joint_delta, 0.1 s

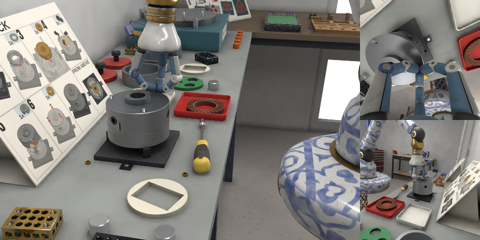R joints -4 20 -16 104 13 55 128, 504 -46 115, 5 8 -100, -82 -56 -9, 4, tips 0 -11 132, 8 4 132, -10 5 133. Torso joints 450. Base. Camera 264 733 426, 21 -88 -42, -97 -24 0

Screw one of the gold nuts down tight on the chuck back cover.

R509498510501494497444498t500499500i500499500m501500500 B500500500
